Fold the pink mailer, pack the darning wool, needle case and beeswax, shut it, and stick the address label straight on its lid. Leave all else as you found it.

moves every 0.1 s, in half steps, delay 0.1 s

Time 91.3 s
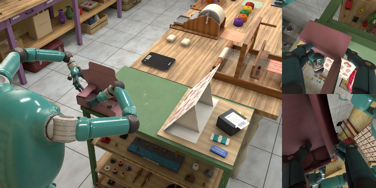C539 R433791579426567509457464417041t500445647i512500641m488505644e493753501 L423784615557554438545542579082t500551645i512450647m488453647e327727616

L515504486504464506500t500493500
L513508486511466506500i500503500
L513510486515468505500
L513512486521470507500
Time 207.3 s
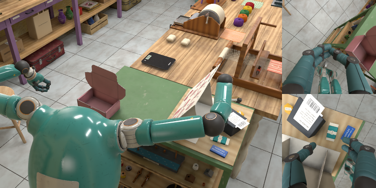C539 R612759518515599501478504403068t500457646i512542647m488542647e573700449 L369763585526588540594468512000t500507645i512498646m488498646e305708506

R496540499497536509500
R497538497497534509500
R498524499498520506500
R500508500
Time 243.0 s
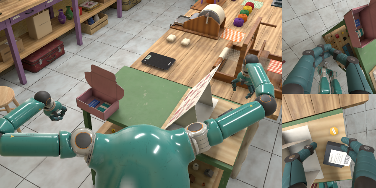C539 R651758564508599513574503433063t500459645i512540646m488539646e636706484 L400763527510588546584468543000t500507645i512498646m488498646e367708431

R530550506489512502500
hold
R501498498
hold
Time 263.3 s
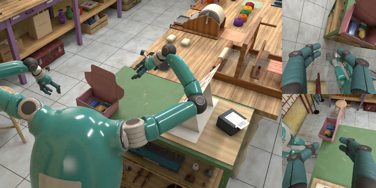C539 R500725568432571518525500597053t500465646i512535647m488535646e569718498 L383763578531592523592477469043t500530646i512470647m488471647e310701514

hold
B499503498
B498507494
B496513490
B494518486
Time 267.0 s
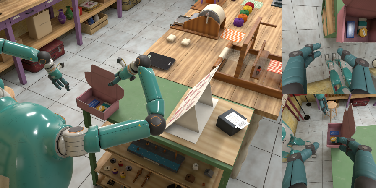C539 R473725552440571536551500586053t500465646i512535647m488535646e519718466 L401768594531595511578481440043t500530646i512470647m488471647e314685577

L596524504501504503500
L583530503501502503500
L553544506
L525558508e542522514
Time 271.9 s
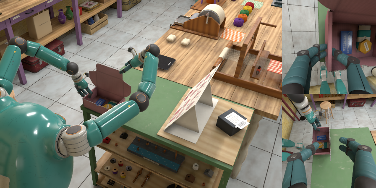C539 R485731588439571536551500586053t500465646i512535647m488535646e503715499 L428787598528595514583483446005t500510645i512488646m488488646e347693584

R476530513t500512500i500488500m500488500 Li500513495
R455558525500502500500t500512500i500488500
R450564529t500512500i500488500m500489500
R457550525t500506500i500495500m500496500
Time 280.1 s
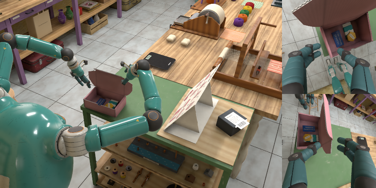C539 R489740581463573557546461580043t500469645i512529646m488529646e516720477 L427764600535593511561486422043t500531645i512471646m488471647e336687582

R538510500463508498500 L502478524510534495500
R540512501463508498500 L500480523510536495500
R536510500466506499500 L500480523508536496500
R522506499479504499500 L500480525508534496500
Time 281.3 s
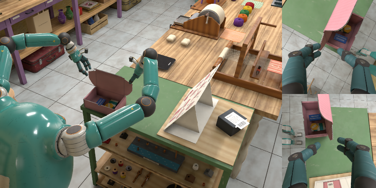C539 R498743580466587535551486585043t500469645i512529646m488529646e510714489 L427750615546589497488503401043t500531645i512471646m488471647e332695585

R500500500 L502480526508534496500
L502480524510534497500
L500478523510534495500
L500478523510536495500
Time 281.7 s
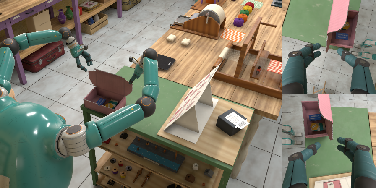C539 R498743580466587535551486585043t500469645i512529646m488529646e510714489 L427745620547588490463510408043t500531645i512471646m488471647e336698586

L500480523508532496500
L501488515505520498500
hold
L500500500
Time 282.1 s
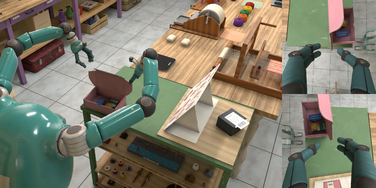C539 R498743580466587535551486585043t500469645i512529646m488529646e510714489 L427743623547587486449514415043t500531645i512471646m488471647e340699587

hold
R499504502503500499500t500503500i500497500m500496500 L501504498t500496500i500504500m500504500
R489524513508494496500t500511500i500489500m500488500 L505522493508494496500t500489500i500511500m500512500
R480542527515490493500t500511500 L508544484515490493500t500489500i500511500m500511500
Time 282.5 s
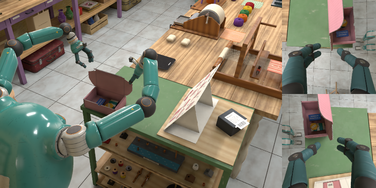C539 R497745581467587536549483585037t500472645i512526646m488526646e510715489 L428745623548587489451517414036t500527645i512474646m488474647e338699587

R474550531515490493500t500502500i500499500m500499500 L510550482515492493500t500495499i500504499m500504499
R478548528513494494500t500508497i500494498m500494498 L515548486511494493500t500498500i500502500m500503500
R481544523508496496500t500501500i500499500m500499500 L520544492506496496500t500496499i500503499m500504499e499508502
R485540520t500509497i500492498m500492498 L521540495t500488497i500509498m500510498e512506502
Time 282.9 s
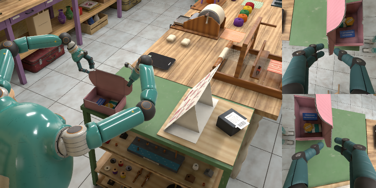C539 R492755587468585542543474586021t500481644i512519645m488518646e510721490 L431755620552585499456526414023t500520645i512480646m488481646e334701587

R492522512t500514495i500489497m500488496 L513522498t500500501i500500501m500501500e510504501
R499508504t500500502i500499501m500500501 L504508499t500494498i500505499m500505498e502504501
Rt500500502i500500501m500500501 Lt500505502i500498501m500496501
Rt500492504i500505503m500506503 Li500499501m500497501
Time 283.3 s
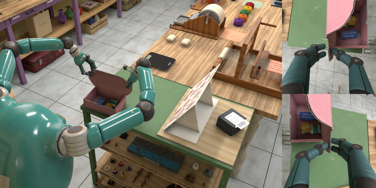C539 R491758589468585542543473586011t500486644i512515645m488514645e509723491 L433758620553585499456526414012t500515644i512485645m488486645e335702587

hold
Ri500502501m500503501
Rt500504500i500495500m500496500 Lt500496500i500505500m500504500
hold
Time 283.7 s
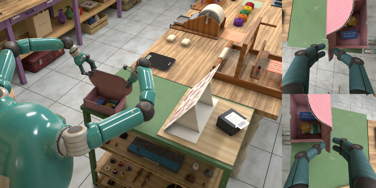C539 R491758589468585542543473586017t500482645i512517647m488516647e509722491 L433758620553585499456526414018t500518645i512483647m488483646e335702587

Rm500495500 Lt500495500i500505500
Rt500504500i500495500m500495500 Lt500496500i500505500m500504500
Rt500504500i500495500m500495500 Lt500496500i500505500m500504500
Rt500504500i500495500m500495500 Lt500495500i500505500m500504500
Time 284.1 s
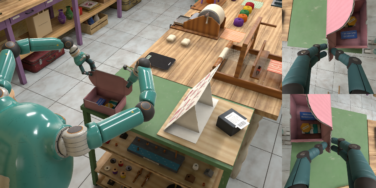C539 R491758589468585542543473586005t500488645i512511647m488510647e509722491 L433758620553585499456526414007t500513645i512489647m488488646e335702587

Rt500504500i500500499m500495500 Lt500495500i500505500m500504500
Rt500499500i500499499m500498500 Lt500501500i500505500m500504500
Rt500507497i500493497m500495498 Li500501500m500504501
Rt500514493i500486495m500490495 Li500500499m500504500
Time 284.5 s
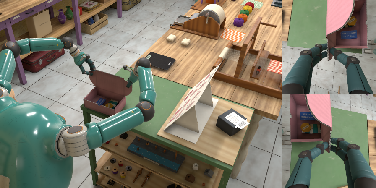C539 R491758589468585542543473586000t500490645i512509646m488506646e509722491 L433758620553585499456526414003t500512646i512492648m488493647e335702587

Rt500520489i500483492m500486492 Lt500490496i500507497m500504498
Ri500484493 Lt500482493i500514494m500509495
Ri500484493m500486493 Lt500477488i500518491m500513492
R500500500 Lt500480489i500518491
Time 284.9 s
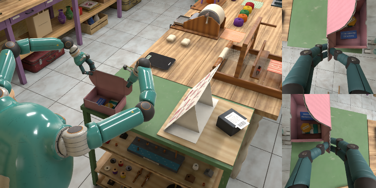C539 R491758589468585542543473586000t500492644i512508646m488505646e509723491 L433758620553585499456526414000t500509645i512493647m488495646e335702587

Lt500481490m500514493
hold
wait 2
R501500498499516504500 L500500500497486497500
R499500496497530508500 L500500500493472495500
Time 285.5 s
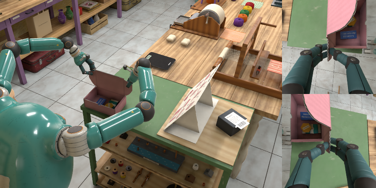C539 R491758589469585543547474584000t500492644i512507646m488506646e510723490 L433758620553585500460526412000t500508645i512493647m488494646e334702587

R498500495497534509500 L501500498491466497500
R499500496499534510500 L501500496491466497500
R499500496498536512500 L501500496491468497500
R498500493496536511500 L500500494491468497500
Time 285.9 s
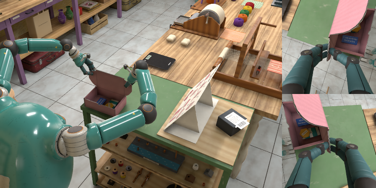C539 R491758588475583549569480569000t500492644i512506646m488507646e512722486 L433758620554583508483520403000t500508645i512494646m488494646e333699586

R494500492495536509500 L498500493490466499500
R495500490495536509500 L499500491490466499500m500516492
R495500490497536509500i500488494m500483492 L499500491490466499500e503476492
R493500489497536509500 L499500491490466499500i500514492m500517491e503472491
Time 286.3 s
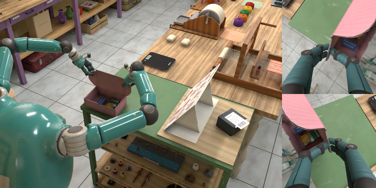C539 R490758586483584552586487549000t500492644i512505646m488508646e513721483 L433758618553584515508513401000t500508645i512496646m488492646e333695585

R493500489495536509500 L501500490492466499500
R493500491495536509500 L501500490492466499500
R491500490495536507500 L502500488491466501500
R489500490495538507500 L502500488491464501500
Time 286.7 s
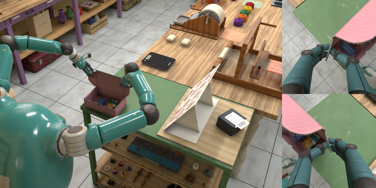C539 R489758584493585553596493525000t500492644i512504646m488508646e514719483 L433758616548585522532507405000t500508645i512496646m488492646e335690583

R489500490495538507500e496482505 L503500486491464501500
R486498491495538507500i500490495m500481491 L503500484492466499500
R486498491495536507500 L506500483494466500500i500512494m500519491
R482500492495536507500 L507500481496464501500
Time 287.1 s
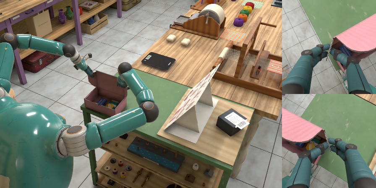C539 R486758582503586550600497498000t500492644i512504645m488508646e513716484 L434758613541586529554502416000t500508645i512496646m488492646e340686582

R479500493496538505500 L510502478496464499500
R477502492499538502500 L510504476499466497500e534474486
R473502493504536499500 L512506472506470496500e535474485
R471504492510532497500 L510508470511474491500
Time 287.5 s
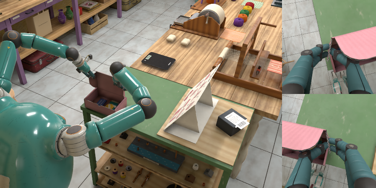C539 R481759580517586548595499468000t500492644i512506646m488507646e510715488 L436758608534585541575502434000t500508645i512494646m488493646e346681579

R473510486517526493500 L504514470517480487500i500516492m500517491
R472516482525518488500 L496520469524488485500
R474518476531508485500i500486494m500485492 L491522470527496482500
R477520475531502483500 L491524471527500482500
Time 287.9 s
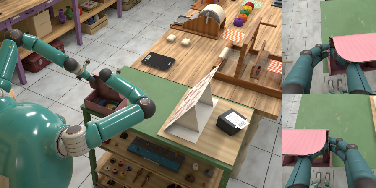C539 R477761577530575558590497457000t500492644i512507646m488505646e511717488 L435760603538573556581503441000t500508645i512494646m488494645e348680578

R481524474531498483500 L488528473529502483500m500515493e510530514
R481528474531498483500 L490530475529502483500e520534515
R483532475532498481500 L490534475529502483500
R479530480529496483500e496536505 L490532480527502482500
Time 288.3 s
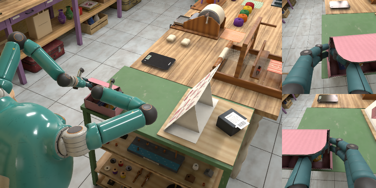C539 R474765571539555574590495456000t500492644i512507646m488505646e512725486 L432765598547554570581506442000t500508645i512494646m488494645e352687581

R463530489521494488500e481476531 L493528485519502488500
R463526496513494494500e461406557 L495522490513500494500
R489514494508498494500i500483493m500486493e449364554 L500514494510502495500
R497522490505500498500e429368560 L504522482506504496500i500519491e541504493
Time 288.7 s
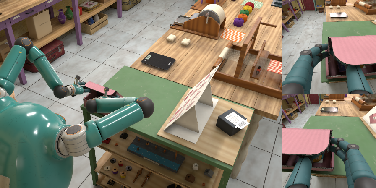C539 R470770569542542581590495456000t500492644i512509646m488505645e506710494 L430769596550541576582507443000t500508645i512492646m488494646e356694583

R484526490504498499500e394380573 L508524477503504497500e583466463
R488524492503498497500e368392577 L504522482505502498500e611442437
R513502494507500492500e356400562 L498506499510500497500e609442423
R520492498505502491500e402436534 L496500505e568462445
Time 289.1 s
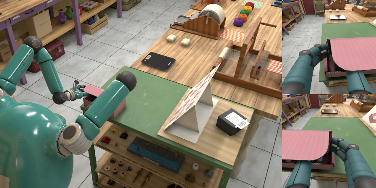C539 R470773567543535583590495456000t500492644i512508646m488505646e481687509 L430772593552535578582506442000t500507645i512492646m488494646e375685572

Re459472509 L499498504e526482475
R504500501 L500504500499500502500
hold
hold
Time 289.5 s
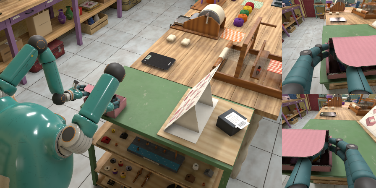C539 R471772568544534583589493456000t500492644i512506646m488506646e476684511 L430771594553533578582506442000t500508645i512493646m488494646e378683569

Rt500514493i500490495m500489495
Rt500505498i500496499m500496499
Rt500499500i500501500m500501500
Rt500498500i500502500m500502500
Rt500497500i500503500m500503500
Rt500497500i500504500m500504500
Rt500487500i500513500m500514500
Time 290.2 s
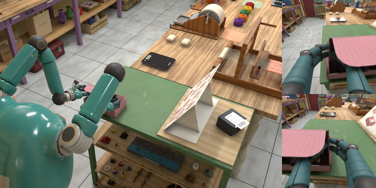C539 R472772568544534583589493455004t500488645i512510646m488509646e476684511 L430771594553534578581506442000t500508645i512493646m488494646e378683569

Rt500480500i500521500m500521500
Rt500479500i500522500m500523500
Ri500516500
Rt500493500m500509500
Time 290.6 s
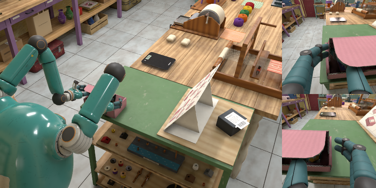C539 R472772568544534583589493455043t500469645i512529647m488529646e476684511 L430771594553534578581506442000t500508645i512493646m488494646e378683569

Li500517493m500514493
hold
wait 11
R499500497
R489502482497502503500
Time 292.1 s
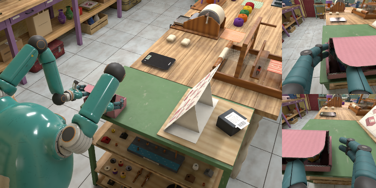C539 R472772567544534583589493456052t500465645i512534647m488534646e476684511 L430771594553533578582506442000t500508645i512494646m488494646e378683569

R481502464492504504500
R478502459492506504500
R488504462492506504500
R512504466492506506500e513488486
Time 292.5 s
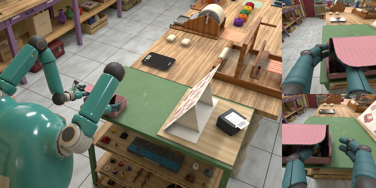C539 R468773559546540579588493453052t500465645i512534647m488534646e476683510 L430771594553533578582506442000t500508645i512494646m488494646e378683569

R538500469489508507500e542484464
R558498467484510509500e580488434
R567498466483514513500e595490416
R548490478483518518500e571490423
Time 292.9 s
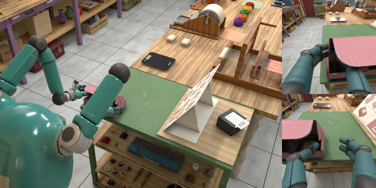C539 R477773553548549572585494448052t500465645i512534647m488534646e490680498 L430771594553534578581506442000t500508645i512494646m488494646e378683569

R523480495486522521500e542484438
R509478505488526523500e528490457
R506480508487526525500e523494464
R506476508487526525500e508484471
